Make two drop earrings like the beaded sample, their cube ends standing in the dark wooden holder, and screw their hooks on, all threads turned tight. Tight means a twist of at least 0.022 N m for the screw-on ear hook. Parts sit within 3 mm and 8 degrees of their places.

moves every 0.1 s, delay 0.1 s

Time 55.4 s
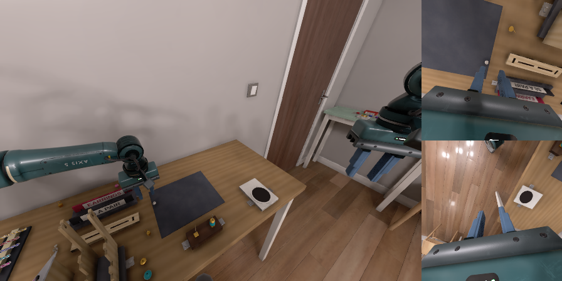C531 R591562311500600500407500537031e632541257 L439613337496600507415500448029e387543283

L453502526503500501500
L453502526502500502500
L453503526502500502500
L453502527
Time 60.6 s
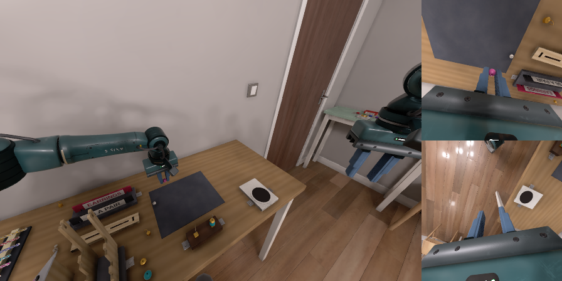C531 R591563311500600500407500537031e632541258 L457611350491599514415500448014e403541296

L541499491
L533499492
L524499494
L515499497
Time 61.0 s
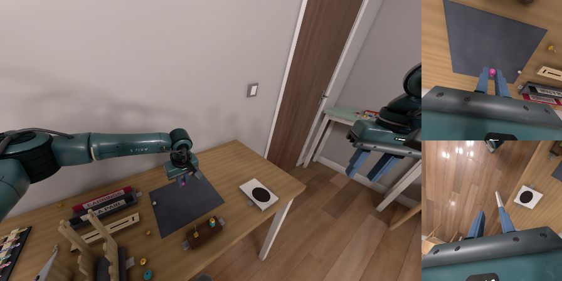C531 R591563311500600500407500537031e632541258 L475610346491599514415500448014e415541302

L508500499
hold
L500500500
hold
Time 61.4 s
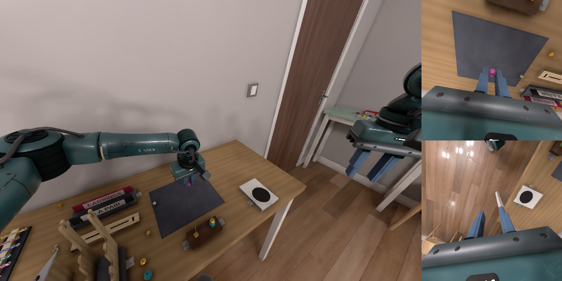C531 R591563311500600500407500537031e632541258 L479610345491599514415500448014e418541303

hold
B496498504
B485494517
B470487532
B460483542
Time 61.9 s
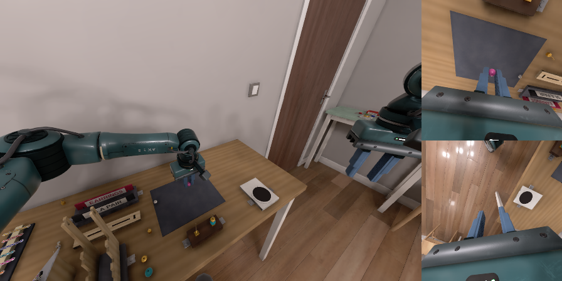C531 R590563311500600500407500536031e632541257 L478610344491599514415500447014e418541300

B459482544
B466485537
B479490523
hold
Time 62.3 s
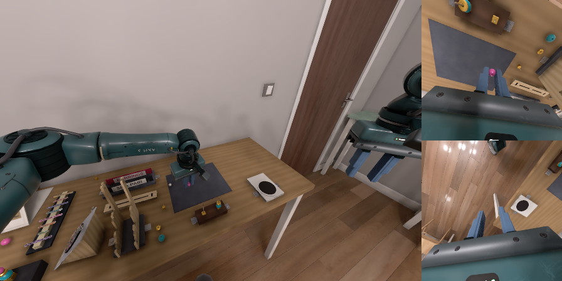C531 R590562312500600500407500536031e633541260 L479609345491599515416500446014e418541302

hold
hold
hold
hold
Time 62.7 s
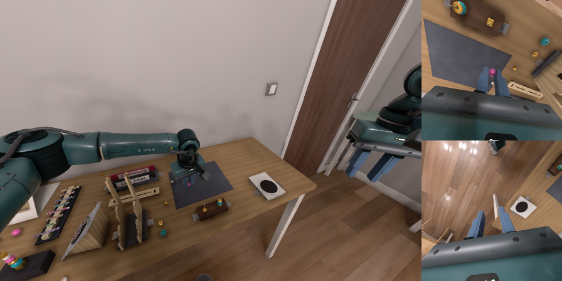C531 R589563311500600500407500537031e631541258 L478610345491599514415500447014e417541302

hold
hold
L504499499
L510499498
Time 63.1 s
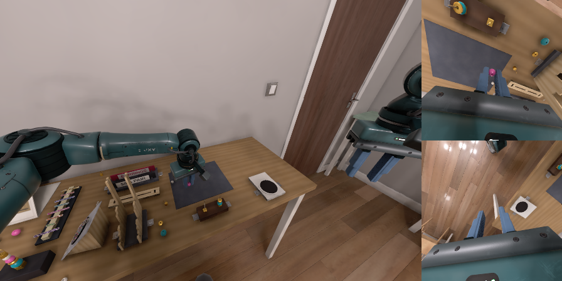C531 R589563311500600500407500537031e631541258 L478610345491599514415500447014e417541302

L519498496
L527497494
L535495492
L540495491
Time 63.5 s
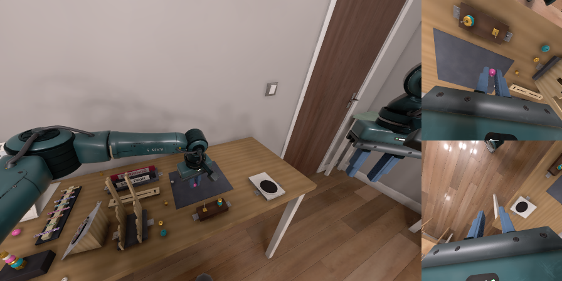C531 R590563311500600500407500537031e632541258 L486609343491599514415500447014e423541304

L540496491
L536497492
L528500494
L520504495
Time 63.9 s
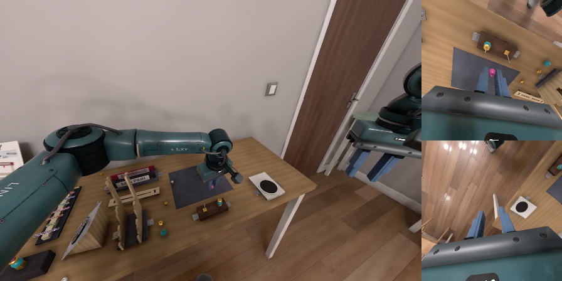C531 R590563311500600500407500537031e631541259 L502607340491599514415500447014e437541307

L512507497
L505507499
L501504500
hold
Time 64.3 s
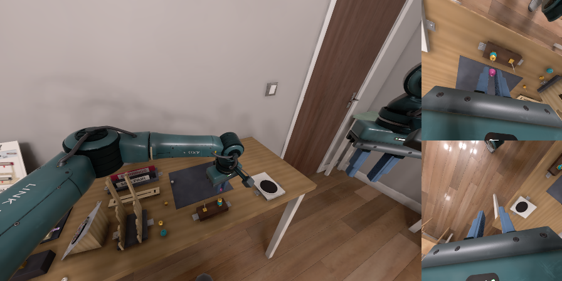C531 R589563311500600500407500537031e631541259 L508609338491599514415500447014e443542307

hold
L500501500
L500503500
L500504500
L500505499
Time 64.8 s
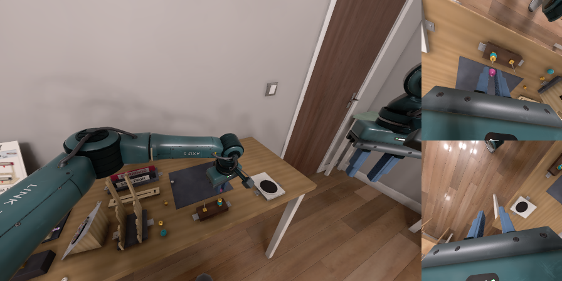C531 R590563311500600500407500537031e631541258 L508610338491599514415500447014e443543307

L500505499
L500505499
L500505500
L500506500
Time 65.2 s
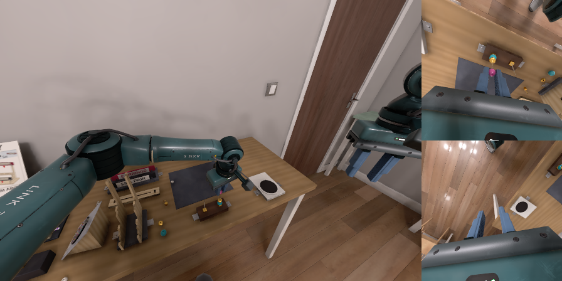C531 R590563311500600500407500537031e631541258 L509612338491599514415500447014e443544307

L500506500
L500505500
L500505500
L500505500
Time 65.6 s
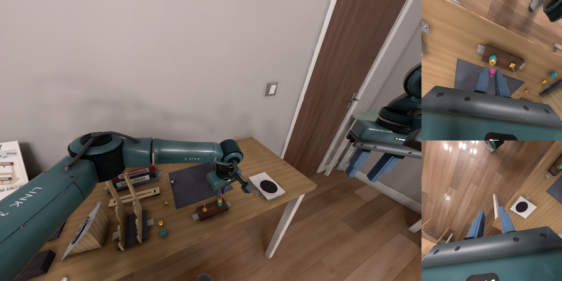C531 R590563311500600500407500537031e631541258 L508614338491599514415500447014e443545307

L500505500
L500505500
L500506500
L500506500
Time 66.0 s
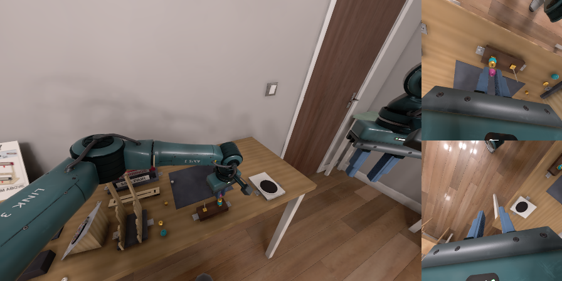C531 R590563311500600500407500537031e631541258 L508617338491599514415500447014e443547307

L500505500
L500505500
L500505500
L500506500
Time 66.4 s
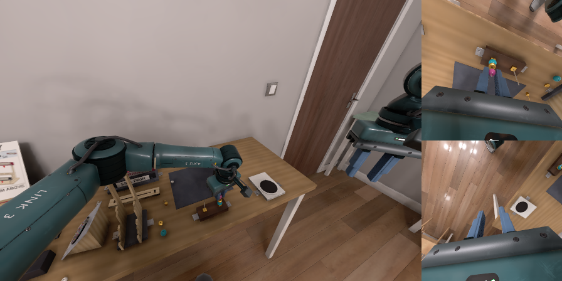C531 R590563311500600500407500537031e631541258 L508619338491599514415500447014e443548307

L500505500
L500504500
L501503500
hold
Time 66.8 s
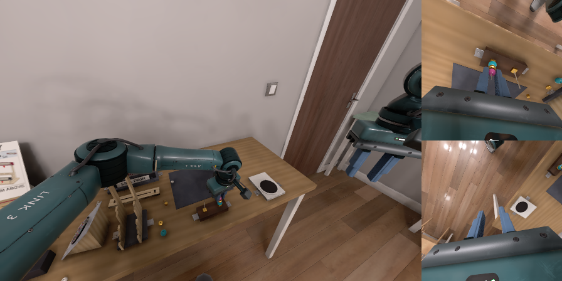C531 R590563311500600500407500537031e631541258 L508621338491599514415500447014e444549307

hold
hold
L499500500500500500513
hold
L500500500
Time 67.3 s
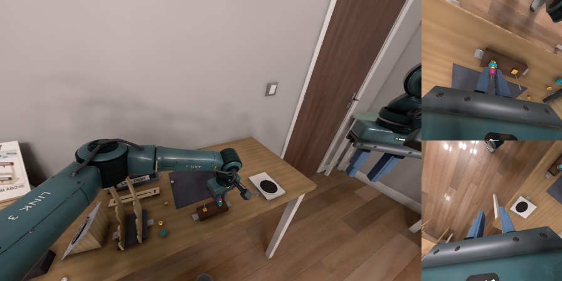C531 R590563311500600500407500537031e631541258 L509622338491599514415500447017e444549307

hold
L500497500
L500492500
L500484500
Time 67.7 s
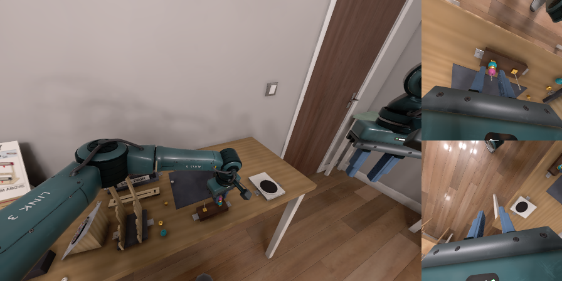C531 R590563311500600500407500537031e631541258 L509621338491599514415500447027e444549307

L499476499
L496476495
L491483490500502500500
L484492483499504500500
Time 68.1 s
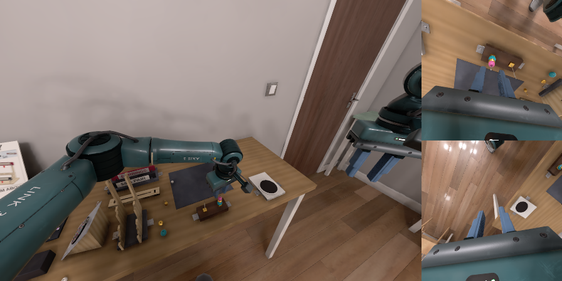C531 R590563311500600500407500537031e631541258 L508613337491599515415500447027e442544307

L477497476498505499500
L470501471498505499500
L464503468498506499500
L460503468498506500500
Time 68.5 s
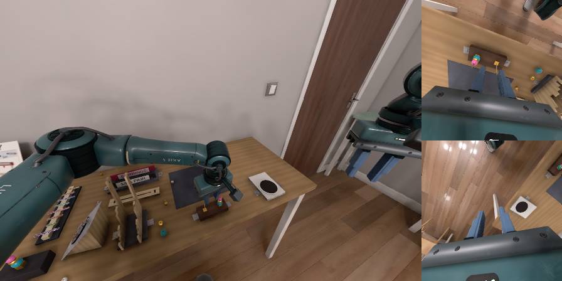C531 R589563311500600500407500537031e631541258 L498611327493599513412500453027e429542306

L458503469498506500500
L456503471498506500500
L456502473498506500500
L454502474498507500500e454496473
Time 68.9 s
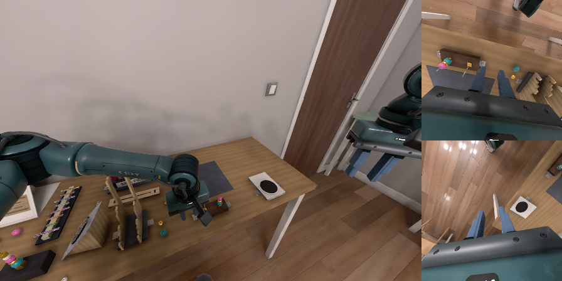C531 R590563311500600500407500537031e631541258 L483612315495599512408500461027e409541299

L453503476498508499500e454497467
L453503477497509499500
L453502478497509500500
L453503479497508500500
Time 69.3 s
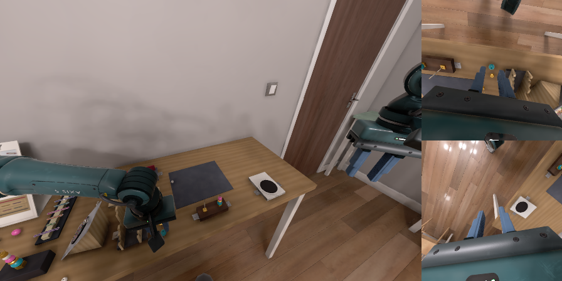C531 R589562311500600500407500537031e631541259 L460612303498600509404501473027e388541284

L452503480497508500500
L451502481498508501500
L451502482498507501500
L451503483498507501500
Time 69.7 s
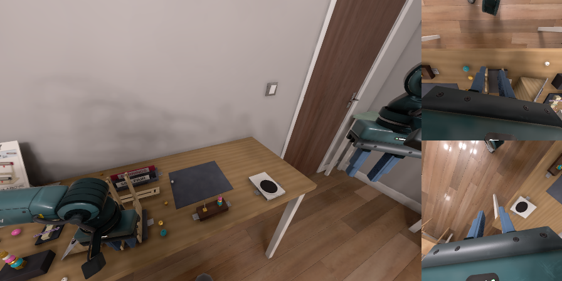C531 R589562311500600500407500537031e631541259 L439613294500600506401501485027e372543260

L451502484498507500500
L450502484497507500500
L450503485497507501500
L455507486498507501500
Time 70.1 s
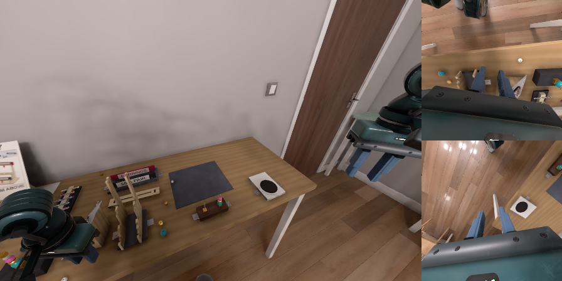C531 R590562311500600500407500537031e631541259 L417614286501600503400501496027e366546231

L463514488498507501500
L473519492499505501500e504505480
L484523495
L492521498
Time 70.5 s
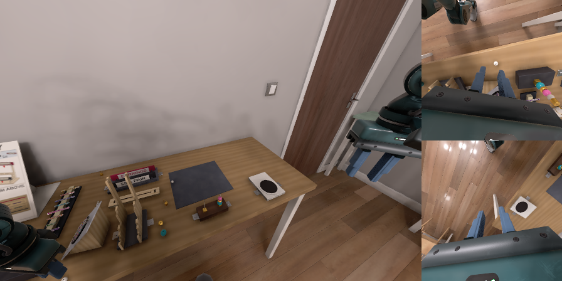C531 R590562311500600500407500537031e631541259 L401620281500600500400500505027e367548216

L497514500
L500507501
L500503500
hold
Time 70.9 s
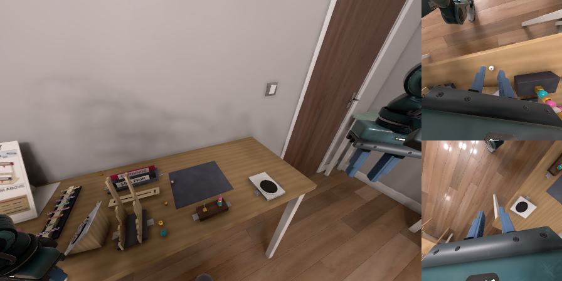C531 R590563311500600500407500537031e631541258 L399627280500600500400500505027e367548216

hold
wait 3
L500499501
hold
L500500501
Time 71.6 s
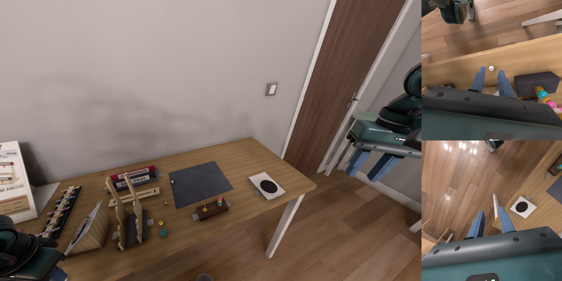C531 R590563311500600500407500537031e631541259 L399627280500600500400500505027e367548216

hold
hold
L500505500
L500510501
L500515502
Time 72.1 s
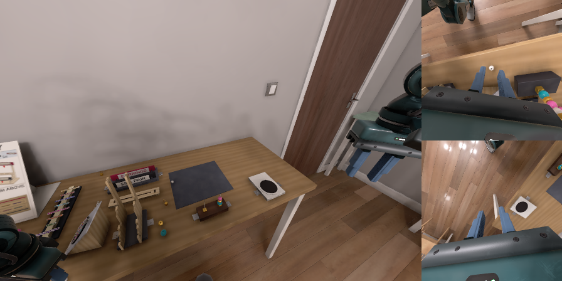C531 R590563311500600500407500537031e631541259 L399627281500600500400500505027e367548217

L500518503
L500515503
L500510501
hold
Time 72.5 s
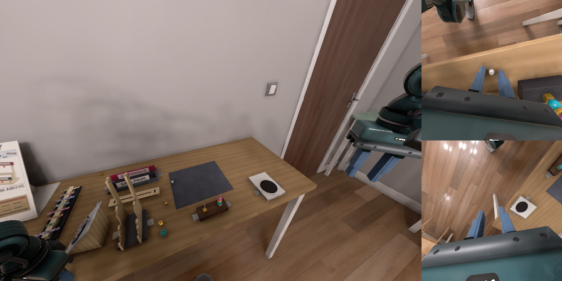C531 R590563311500600500407500537031e631541258 L399634282500600500400500505027e366547222

hold
hold
L500500501500500500481
hold
L500500500
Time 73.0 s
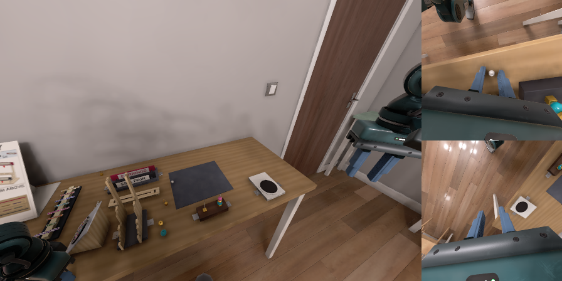C531 R590563311500600500407500537031e631541259 L399635282500600500400500505027e366547222

hold
hold
hold
L500497500
L500492500
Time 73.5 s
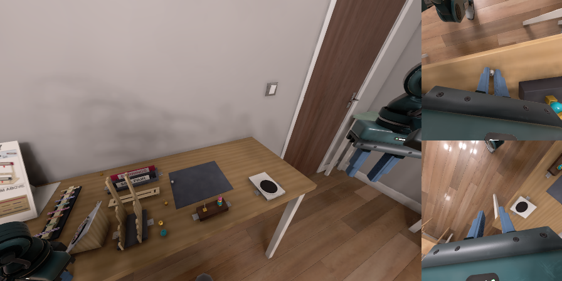C531 R590563311500600500407500537031e631541259 L399635282500600500400500505012e366547222

L500482500
L501470500
L506463501
L514462503
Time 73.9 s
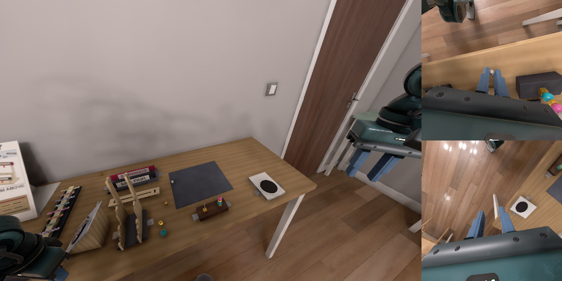C531 R590563311500600500407500537031e631541258 L399627282500600501400500505012e366547218

L525469506
L536480508
L544489511
L548494513
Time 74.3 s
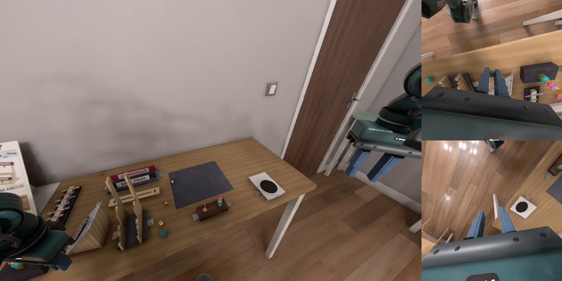C531 R590563311500600500407500537031e631541259 L409614284500600500400500505012e366546224

Re499500500 L551497514e507489564
L551497516500500499500e513487565
L550497518e522489566
L550497519e526491562
